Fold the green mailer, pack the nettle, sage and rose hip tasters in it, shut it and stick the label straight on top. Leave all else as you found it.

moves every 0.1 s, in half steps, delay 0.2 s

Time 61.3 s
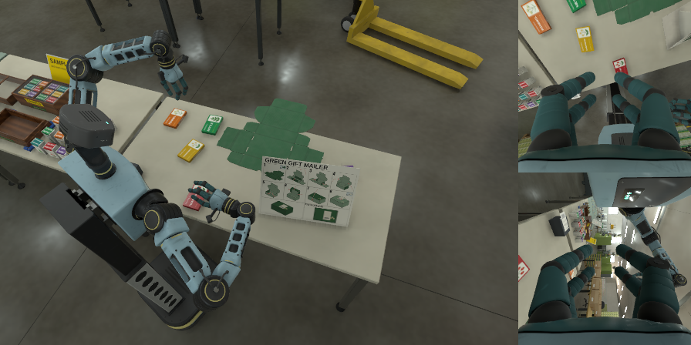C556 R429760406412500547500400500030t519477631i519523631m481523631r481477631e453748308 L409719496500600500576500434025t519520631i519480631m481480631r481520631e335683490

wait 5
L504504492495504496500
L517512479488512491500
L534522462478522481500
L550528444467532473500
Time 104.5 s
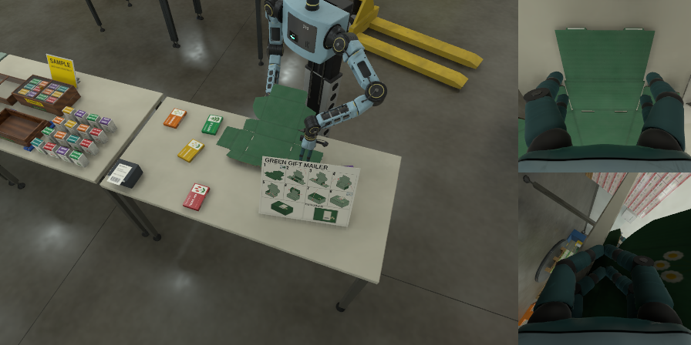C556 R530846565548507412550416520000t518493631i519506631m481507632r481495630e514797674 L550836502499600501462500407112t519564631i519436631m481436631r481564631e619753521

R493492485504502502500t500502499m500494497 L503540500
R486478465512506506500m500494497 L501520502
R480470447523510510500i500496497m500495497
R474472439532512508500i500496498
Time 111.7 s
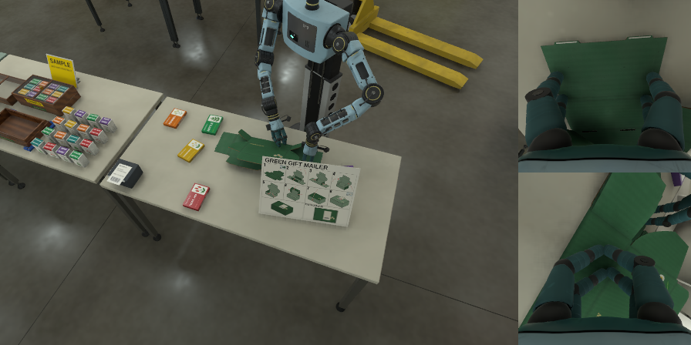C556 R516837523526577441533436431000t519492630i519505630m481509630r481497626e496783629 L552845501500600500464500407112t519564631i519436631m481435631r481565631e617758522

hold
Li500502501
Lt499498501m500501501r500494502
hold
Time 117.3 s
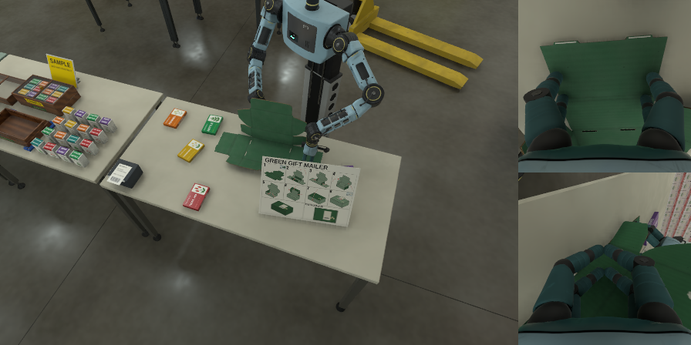C556 R515833544560566455554425461000t519492631i519507631m481508630r481491630e485786644 L552845501500600500463500407112t519564631i519436631m481436631r481564631e618757522

R375492563492488506500i500504500m500503500 Lt499498501m500507502
R375478558494484512500t500496500i500505500m500504500r500498500 Lm500506502
R376462552499480518500t500498500i500502500m500502500r500499500
R379454550501476524500t500498500i500503500m500503500r500497500 Lm500505503
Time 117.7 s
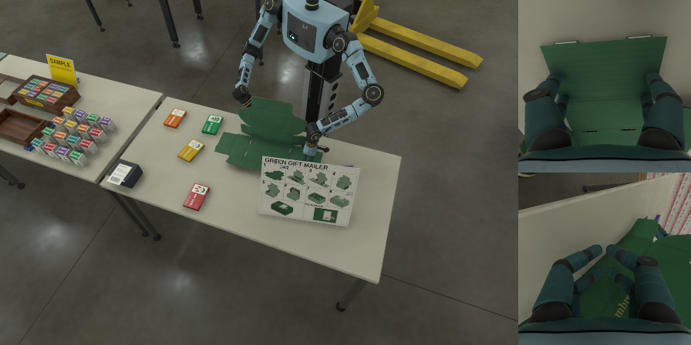C556 R494833556561565455558424469005t519489631i519510631m481511631r481489631e478785654 L552845501500600500463500407112t519564631i519436631m481437630r481564631e618757522

R378448545502472526500m500502500r500498500
R380448541502468529500t500494500i500506500m500506500r500494500
R389452530497460532500t500495500m500505500
R401458518494450538500t500495500i500505500m500505500r500495500 Lm500505502
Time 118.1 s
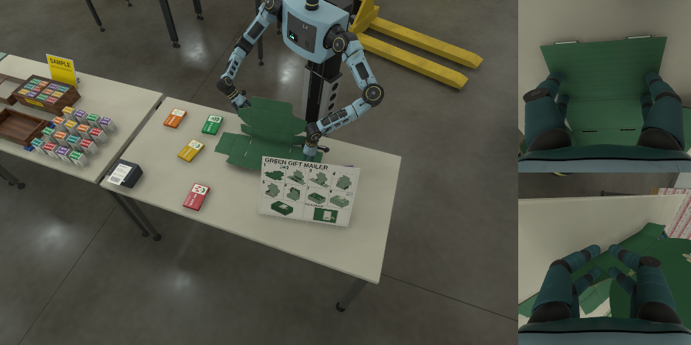C556 R472825565557573463571433479011t519487631i519514631m481514631r481486631e468779657 L552845501500600500463500407112t518564631i519436631m481437631r481564631e618757522

R415466504489444539500t500494500i500506500m500506500r500494500
R428474495489440539500i500506500r500495500
R437480490489440539500t500492500i500509500m500508500r500491500 Lr500495501
R442482487486440538500t500495500i500505500m500505500r500495500 Lt500499500
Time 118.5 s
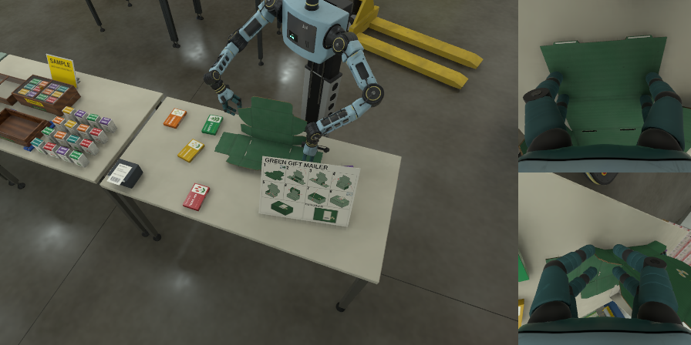C556 R455818569549583475587450505025t519479631i519520631m481521631r481480631e460770653 L552845501500600500463500407112t518564631i519436631m481437631r481564631e618757522

R445482487486440538500t500491500i500510500m500510500r500490500
R449484486487444535500t500493500
R464490490492460526500 Lm500504502
Lr500496502
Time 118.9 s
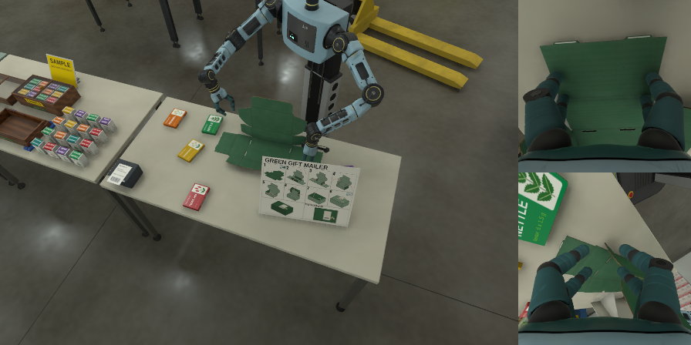C556 R444815567537591484587472541043t519470631i519529632m481529632r481471631e458762645 L552845501500600500463500407112t519564631i519436631m481436631r481564631e618757522

R498498497
Lm500504501
hold
hold
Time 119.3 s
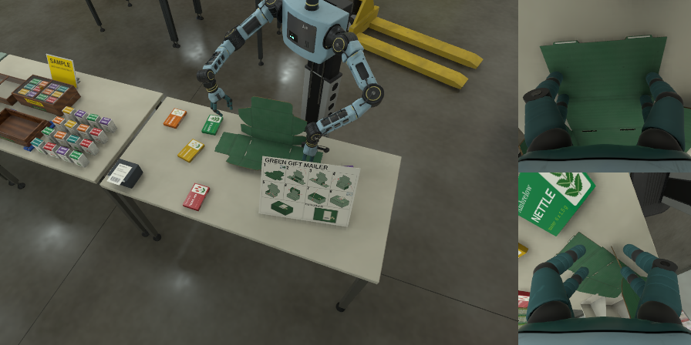C556 R440814566531594486583480553050t519467631i519533631m481533631r481467631e457759642 L552845501500600500463500407112t519564631i519436631m481436632r481564631e618757522

Li500504502m500504501
R503500500
hold
Lr500496501
R503500500
Lm500503501
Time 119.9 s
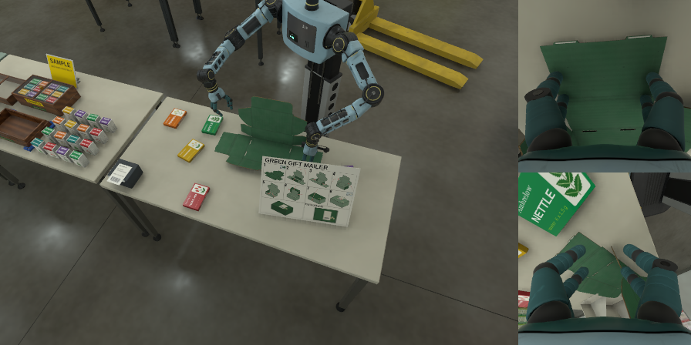C556 R440814567531594486583480552050t519467631i519533631m481533631r481467631e457759642 L552845501500600500463500407112t519564631i519436631m481436631r481564631e618757522

hold
Li500505501
L502516503
R501500502 Lt499500501 B501500501
R502500506500502500500 L501516504500504500500 B502499503
R500500510 L498516504 B502499505
R501500514500502500500 L496516505500506500500 B503498507
R501500517500504500500 L495516506500506500500r500496502 B504498508
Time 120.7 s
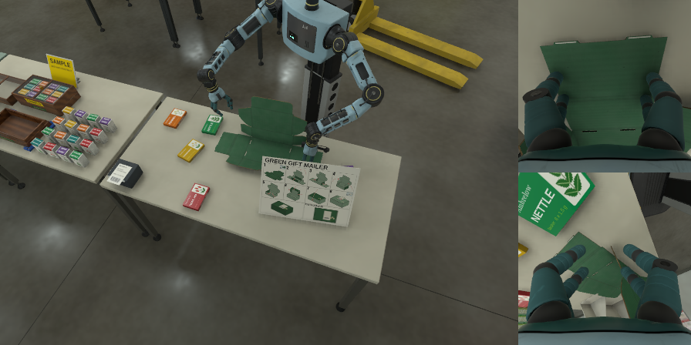C556 R441814567531594486583480553050t519467631i519533631m481533631r481467631e457760643 L552845501500600500463500407112t518564631i519436631m481436631r481564631e618757522

R503500520500504500500 L495516506500508500500t500499500m500502501 B504498509
R503500523500506500500 L492516506500508500500i500504502 B505498511
R503500528500506500500 L490516507500508500500 B506497512
R503500530500506500500e488504540 L490516507500508500500t500499500 B507496514
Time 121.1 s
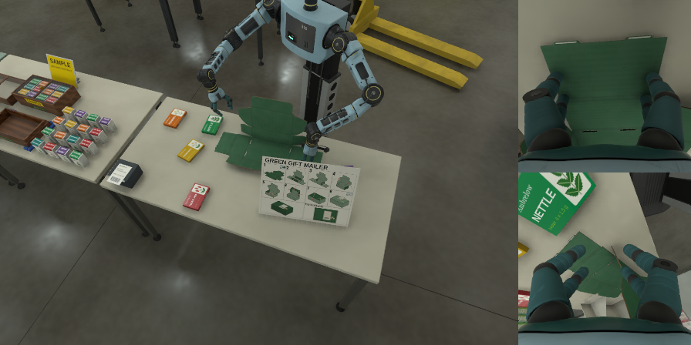C556 R440814566531594486583481553050t519467631i519533631m481533631r481467631e454761644 L552845501500600500463500407112t518564631i519436631m481437631r481564631e618758523

R504500535502506499500 L489516509500510500500 B507496515
R504500538502508499500 L487516510500510500500 B507496516
R503500540502508499500 L486516511500510500500 B508496517
R506500544500508500500 L486516511500510500500 B509496519
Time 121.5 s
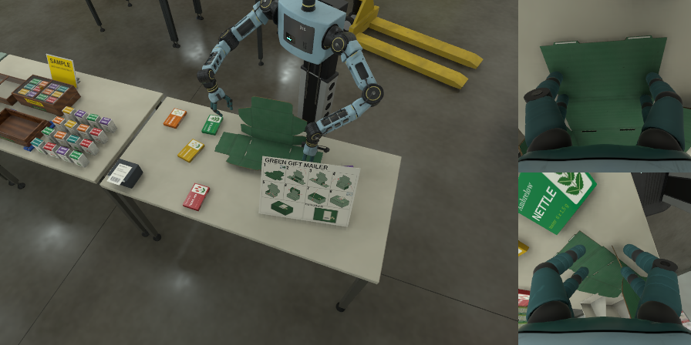C556 R440814566531594486583481553050t519467631i519533631m481533631r481467631e448762646 L552845501500600500463500407112t518564631i519436631m481436631r481564631e618759525

R504500545500508500500 L484516512500512500500r500496501 B509496520
R505500546502510499500 L484516512500512500500 B510495520
R505500549502510499500 L484516512500512500500t501499501 B510495521
R505500552502510499500 L483516513500512500500m500502501r500497501 B510495522
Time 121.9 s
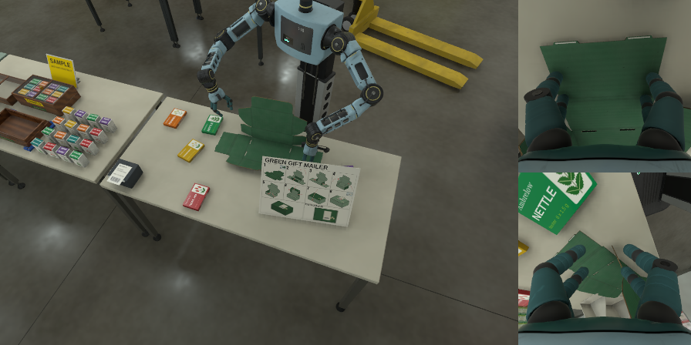C556 R440814566531594486582481553050t519467631i519533631m481533631r481467631e440764648 L552845501500600500463500407112t518564631i519436631m481436631r481564631e618761527

R506500554500510500500 L483516513500512500500 B511495523
R507500555500512500500 L483516513500512500500t500499500 B511495523
R506500554502512499500 L483516513500512500500 B511494524
R507498555502512499500 L483516513500514500500 B512494524
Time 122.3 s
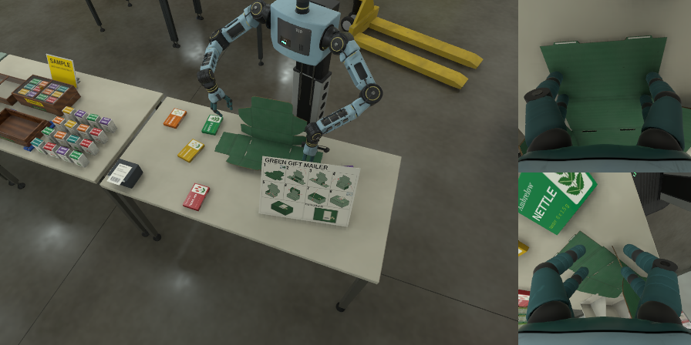C556 R440814566531594486582481553050t519467631i519533631m481533631r481467631e435763649 L552845501500600500463500407112t519564631i519436631m481436631r481564631e618763529

R507498558502510499500 L481516515500514500500 B512494524
R505500559502510499500 L481516515500512500500 B511495524
R507500558502510499500 L481516515500512500500 B511495525
R507500558500512500500 L483516513500512500500i500505502 B512494524
